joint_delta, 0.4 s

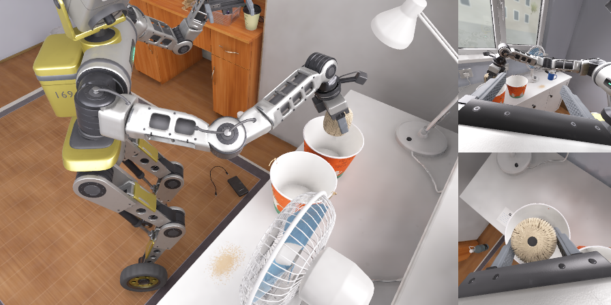R joints 79 19 -57 58 -127 85 25, 669 -161 202, 44 4 -90, 10 -100 0, 71. L joints 40 33 -1 114 -66 78 -34, 395 118 393, 7 -100 -7, -99 -6 -11, 110. Torso joints 377. Camera 274 -846 858, 8 67 -74, 99 -12 0

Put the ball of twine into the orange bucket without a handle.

R478489490470491459491487
